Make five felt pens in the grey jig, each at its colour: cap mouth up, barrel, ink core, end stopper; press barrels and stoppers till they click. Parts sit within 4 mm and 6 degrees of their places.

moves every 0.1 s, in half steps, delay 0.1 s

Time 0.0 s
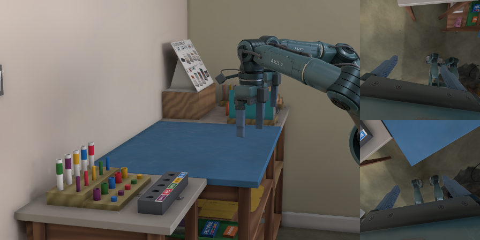C511 R574584713501600500553500585110e643541738 L546582611500600500553500585110e596544557

hold
R500496500 L500496500
R500488500e500488500 L500488500e500488500
R500476500e500474500 L500476500e500474500
R500464500e500462500 L500464500e500464500
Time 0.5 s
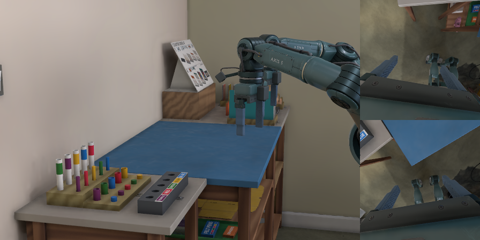C511 R574582713501600500553500585110e643541738 L546580611500600500553500585110e596543557

R500456500e500458500 L500456500e500458500
R500446500e499454498 L500446500e501452502
R500448500e499454498 L500448500e501452502
R500454500e501456498 L500454500e500456500
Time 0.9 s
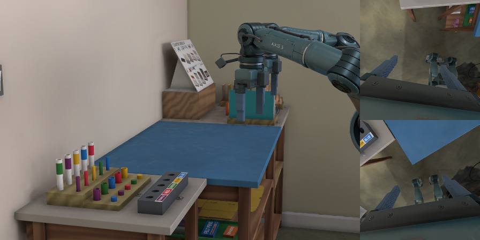C511 R574571713501600500553500585110e643532737 L546570611500600500553500585110e596534558

R500458500e500458500 L500460500e500458500
R500458500e500458500 L500458500e500458500
R500460500e500458500 L500460500e500458500
R500460500e500458500 L500458500e500458500
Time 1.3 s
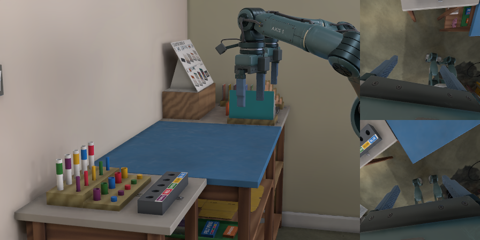C511 R574562713501600500553500585110e643523737 L546561611500600500553500585110e596525558

R500458500e500458500 L500458500e500458500
R500458500e500458500 L500458500e500458500
R500460500e500458500 L500460500e500458500
R500458500e500458500 L500458500e500458500
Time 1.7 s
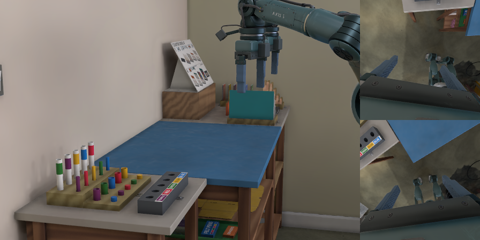C511 R574553713501600500553500585110e643514737 L546552611500600500553500585110e596516558

R500458500e500458500 L500458500e500458500
R500458500e499458502 L500460500e500458500
R500458500e500458500 L500460500e500458500
R500462500e499460502 L500460500e498460499
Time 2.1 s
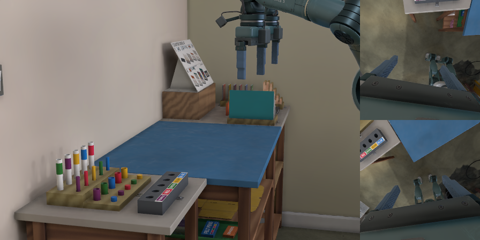C511 R574545713501600500553500585110e643505737 L546543611500600500553500585110e596507558

R500470500e501460504 L500468500e499464498
R500482500e501472504 L500482500e499474496
hold
hold
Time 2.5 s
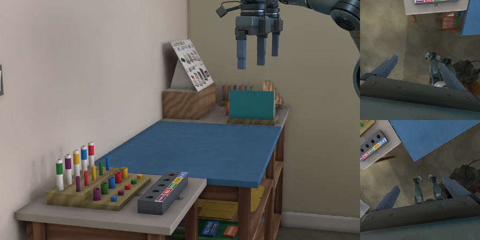C511 R574539713501600500553500585110e643497738 L546538611500600500553500585110e596500557

hold
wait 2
L500498500
B503503503
B507506508
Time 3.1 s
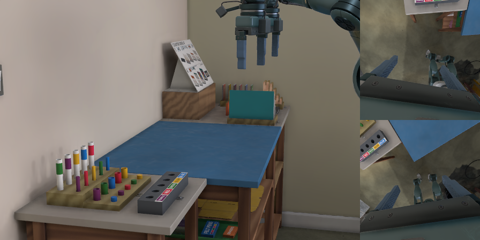C511 R574539713501600500553500585110e643497738 L546538611500600500553500585110e596500557

B512511513
B516515517
B521519522
B525522527
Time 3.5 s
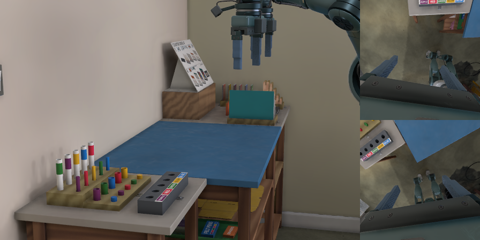C511 R566539708501600500550500587110e634497736 L542537606500600500550500587110e593499553

B528526531
B531529534
B534532537
B537535540
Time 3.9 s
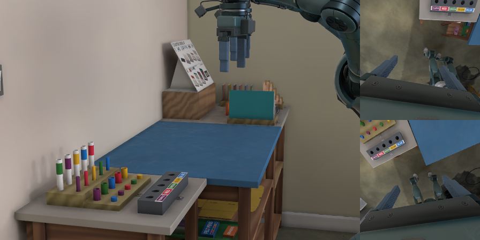C511 R546539695501600500542500591110e611497728 L531537591500600500542500591110e586500543

B538537542
B540539545
B542540547
B543541548
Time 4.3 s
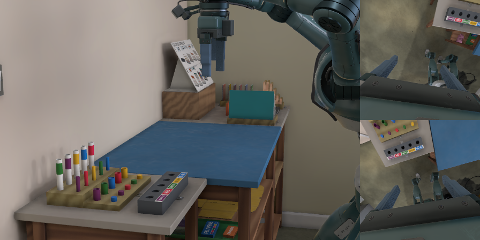C511 R519539674501600500530500595110e580497715 L517538569500600500530500595110e578500528

B543542548
B543542548
B543541547
B541539546
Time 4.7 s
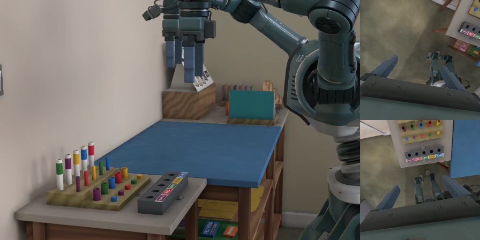C511 R493539645501600500517500599110e547497694 L506538541500600500516500599110e572500509

B540539545
B538537542
B536534539
B534532537
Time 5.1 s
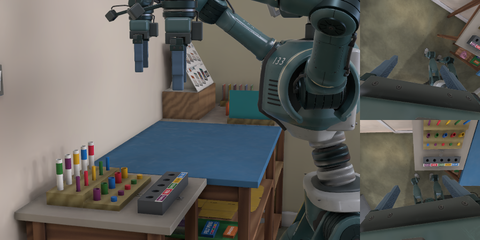C511 R472539615501600500503500600110e519497672 L498538514500600500503500600110e568500491

B531529534
B527525530
B523521526
B520518521
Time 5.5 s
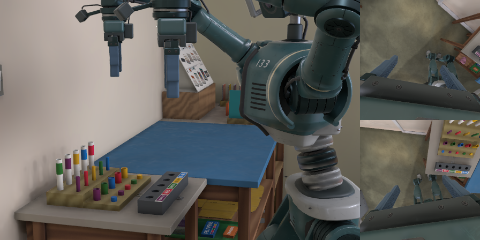C511 R458539591501600500493500600110e500497652 L495538492500600500493500600110e567500477

R501498502 B516515517
B511510512
B507506508
hold
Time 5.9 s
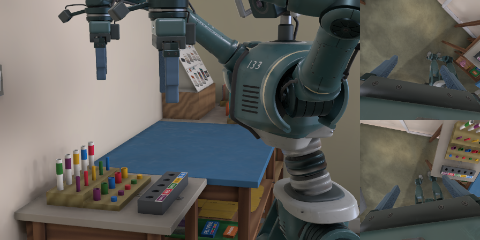C511 R452539577501600500488500599110e491497641 L494538481500600500488500599110e567500470

hold
hold
hold
hold
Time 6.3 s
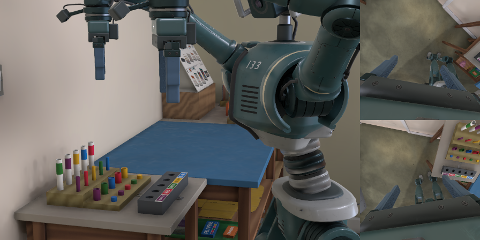C511 R452539577501600500487500599110e490497640 L495537481500600500487500599110e567499470

R494518519500510500492
R489538543500520500483
R485556564500524500500
R484566575500528500488
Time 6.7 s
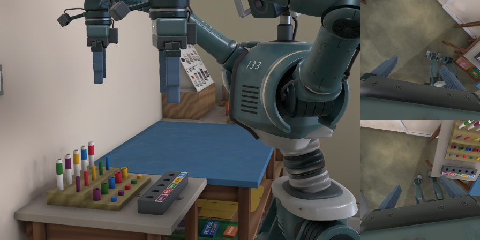C511 R451543581501600500494500600097e489497644 L495538480500600500487500599110e567499470

R483572578500530500500
R484574577500532500491e499516568
R484576577500534500500e502516563
R484576577500536500491e503520559
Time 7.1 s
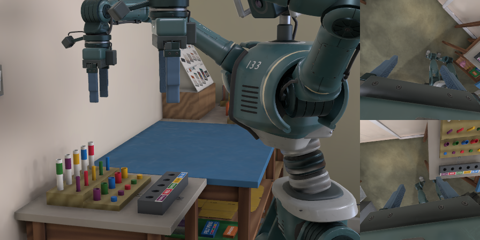C511 R448558597501600500516500599077e488501660 L495537481500600500487500599110e567499469

R482576576500538500500
R482578576500538500491
R484578575500538500500
R485580573500538500491
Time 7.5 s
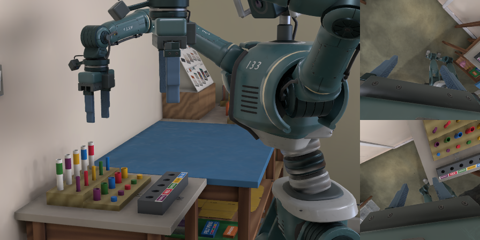C511 R444574613501600500542500591059e488506672 L495537481500600500487500599110e567500470

R483580570500536500500e499544546
R484582568500536500492e497552545
R487586567500536500500e499560546
R487586565500534500494e501560540
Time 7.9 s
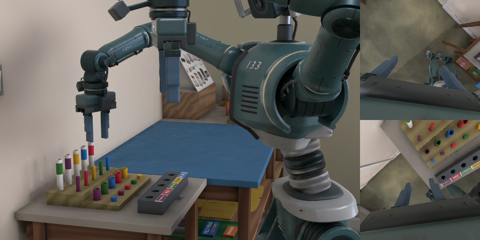C511 R441591628501600500565500576043e488516682 L495537481500600500487500599110e567499469

R486588561502530501500e502564536
R486590556502528501500e500560527
R490596549500526500500e497554516
R491592539499522502500e496546507
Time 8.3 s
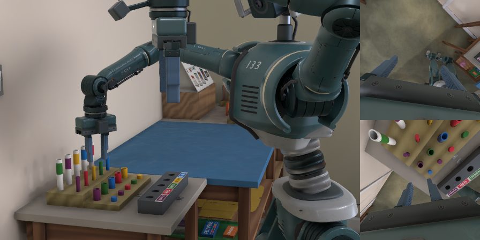C511 R438610641501600500581499559037e488529689 L495537481500600500487500599110e567499469

R495574524499514502500e495542503
R497552512e496536501
R499526504e498526501
hold
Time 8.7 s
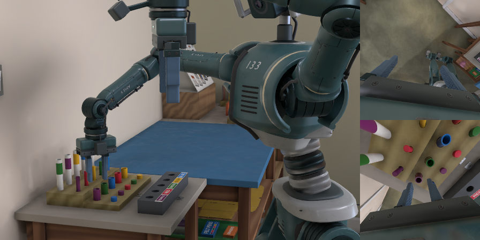C511 R437626646501600500587500549037e488538690 L495537481500600500487500599110e567500470

hold
hold
hold
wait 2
R497526495501500498500
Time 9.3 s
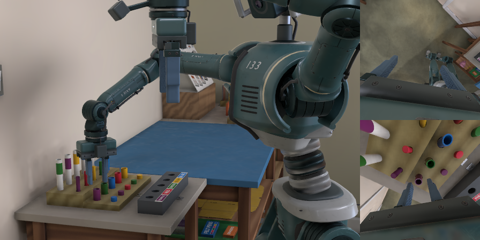C511 R437627646500600500587500550037e488539691 L495537481500600500487500599110e567499470

R495548490
R496544493
R497522497500498500479
hold
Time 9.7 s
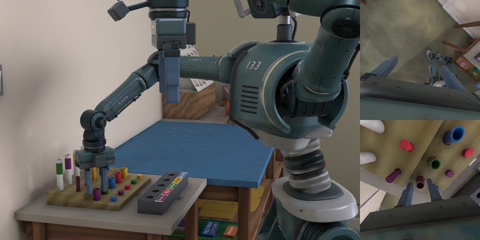C511 R436635645501600500587499550037e486543688 L495538481500600500487500599110e567500470

hold
R500498500
hold
hold
R500500500500500500492
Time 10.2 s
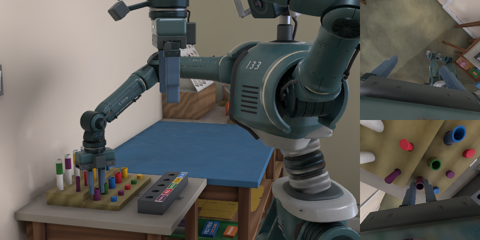C511 R436635645501600500586499550021e485543687 L495537481500600500487500599110e567499470

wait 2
R500476500
R504452499
R529442492
R561448485
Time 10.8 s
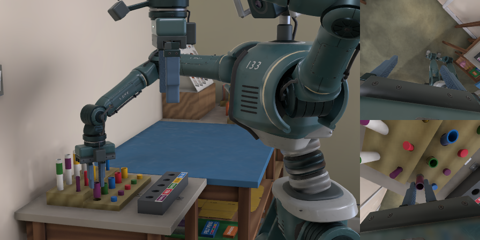C511 R437629645501600500586499550021e486541689 L495537481500600500487500599110e567499470

R582464478e528468533
R591478475e525476528
R596490472e520486523
R596496472e517492520
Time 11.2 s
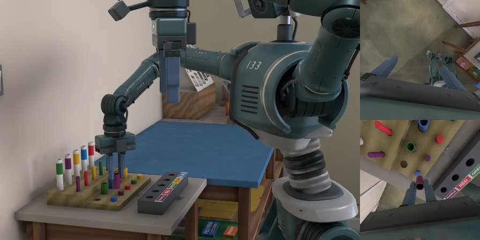C511 R455622640501600500586499550021e492535695 L495538481500600500487500599110e567500470

R595504474e515508519
R588510476e511518518
R564516481498500499500e507520512
R537518488
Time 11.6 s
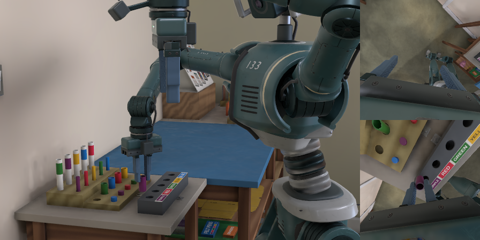C511 R474622635501600500586499550021e495536699 L495537481500600500487500599110e567499470

R516514494
hold
R500500500
hold
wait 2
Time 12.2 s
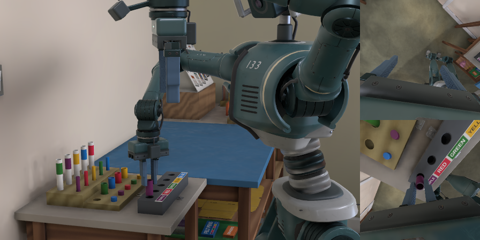C511 R477625634501600500586499550021e495538699 L495537481500600500487500599110e567499469

hold
R499506502
R501514504
R501530504
R499540502
R501536498
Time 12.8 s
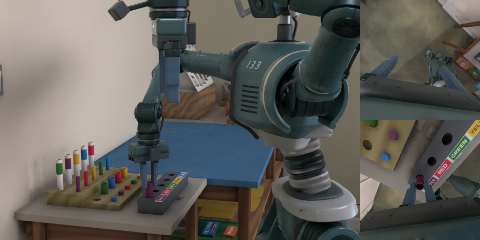C511 R477628635501600500586499550021e495539699 L495537481500600500487500599110e567499469

R501524498
R500512500
hold
hold
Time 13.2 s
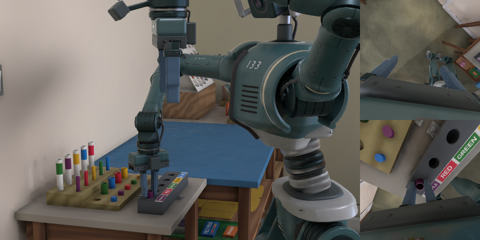C511 R477633634501600500586499550021e493542698 L495537481500600500487500599110e567499469

hold
R500500500500500500510
R500500500500500500508
hold
hold
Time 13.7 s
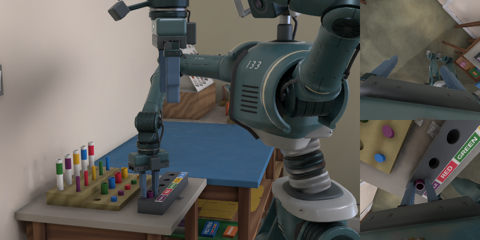C511 R477633634501600500586499550029e493542698 L495537481500600500487500599110e567499469

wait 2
R496476507500500500507
R491454518
R476452547
R460466574e546482541
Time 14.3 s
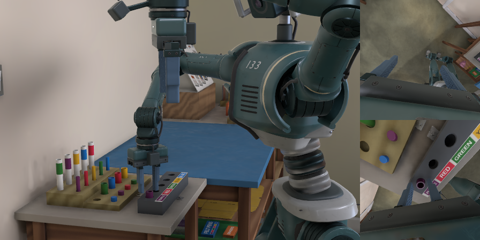C511 R476629636501600500586499550036e495540700 L495538481500600500487500599110e567499469

R451480590e553500545
R449490594e551516540
R449498595
R447500595
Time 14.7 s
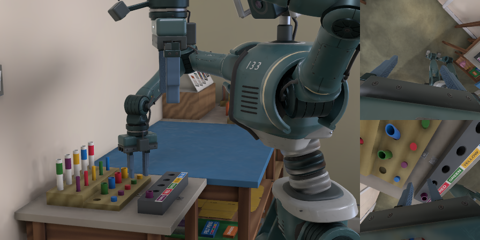C511 R467624653501600499586499550036e506540710 L495538481500600500487500599110e567500470

R449506594502500501500
R449510594
R450516592
R454520584
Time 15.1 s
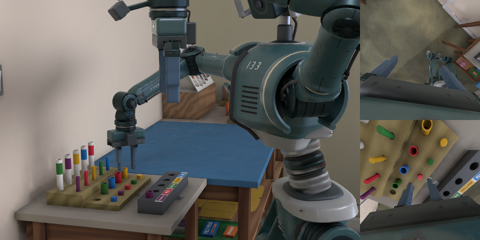C511 R456625673501600499586499550036e512541713 L495537481500600500487500599110e567500470

R467524563
R478522539e488502492
R489514517
hold
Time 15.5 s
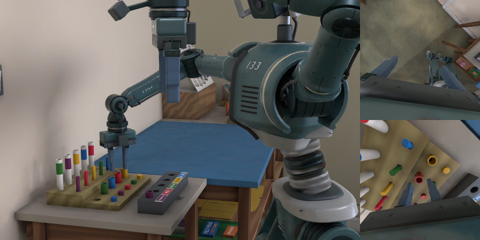C511 R448629687502600499586499550036e511543713 L495537481500600500487500599110e567499470

hold
hold
hold
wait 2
R501516498
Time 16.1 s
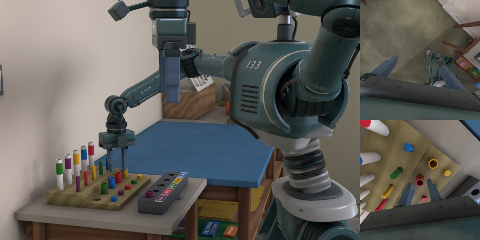C511 R448630688501600500586499550036e510543713 L495537481500600500487500599110e567499469

R501530498
R501528498
R500514500500500500479
hold
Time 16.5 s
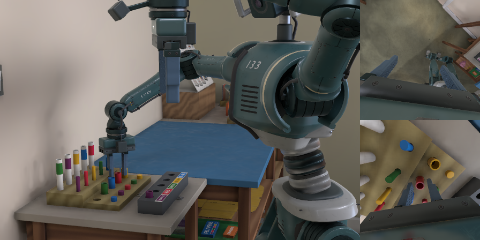C511 R448635687501600500586499550036e509544712 L495537481500600500487500599110e567499469

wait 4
R500500500500500500492
hold
hold
R501470498
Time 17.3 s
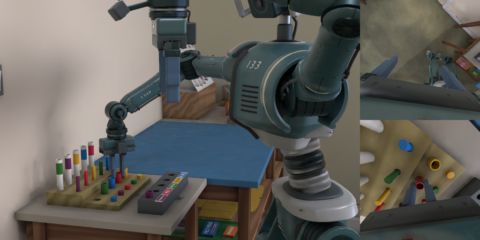C511 R448635687501600500586499550021e509544712 L495537481500600500487500599110e567499469

R506444493
R529440467
R554454437
R567468420
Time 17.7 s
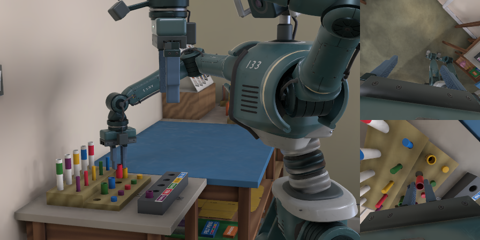C511 R450626684501600500586499550021e512542714 L495537481500600500487500599110e567499469

R571480415
R574490413e499492498
R574496413
R572502413
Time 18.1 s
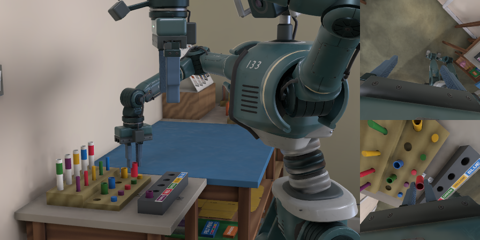C511 R465621667501600500586499550021e516541716 L495537481500600500487500599110e567499469

R568510418
R552516438
R535520460
R516514482
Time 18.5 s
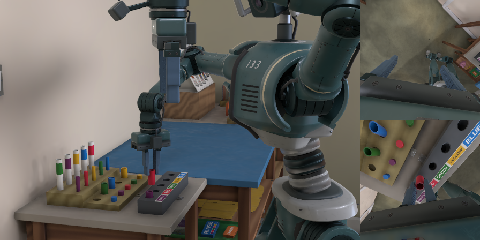C511 R479623651501600500586499550021e511541713 L495538481500600500487500599110e567499469

hold
R500500500
hold
R500502500
R500508500
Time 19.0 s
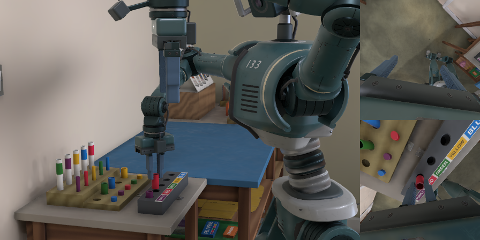C511 R481624648501600500586499550021e509542712 L495537481500600500487500599110e567499469

R500516500
R499530502
R499540502e487504488
R500534500e488504492
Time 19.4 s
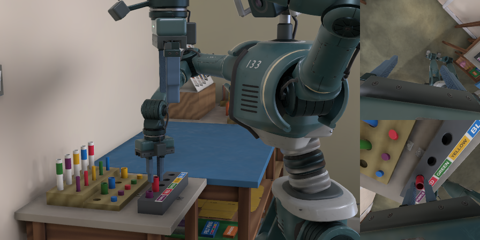C511 R481628648501600500586499550021e508543711 L495537481500600500487500599110e567499469

R498522499
R502512501
hold
hold
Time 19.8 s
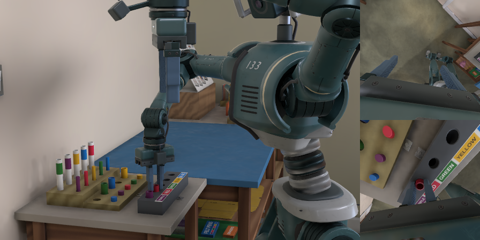C511 R481633649501600500586499550021e506544710 L495537481500600500487500599110e567499470

hold
R500500500500500500510
R500500500500500500508
hold
hold
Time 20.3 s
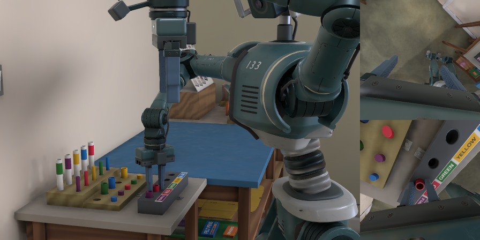C511 R481633649501600500586499550031e506544710 L495537481500600500487500599110e567499470

hold
hold
R498476499500500500507
R494452500
R466446509
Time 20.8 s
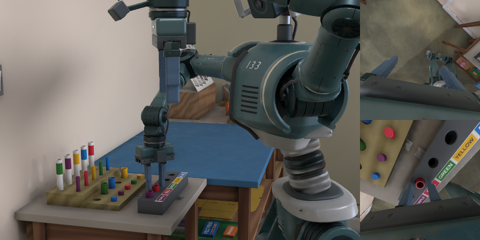C511 R480630648501600500586499550036e507543710 L495537481500600500487500599110e567499470

R434454518
R414472525
R405488526
R401500525e464494473
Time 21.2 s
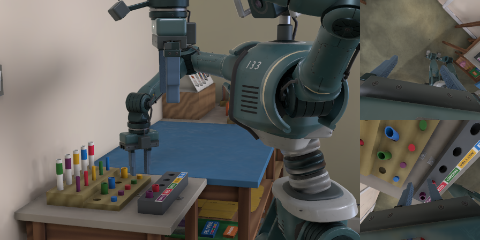C511 R466622652501600500586499550036e507540710 L495537481500600500487500599110e567499470

R403508526e460498467
R407520525e460502465
R416528523
R441532516
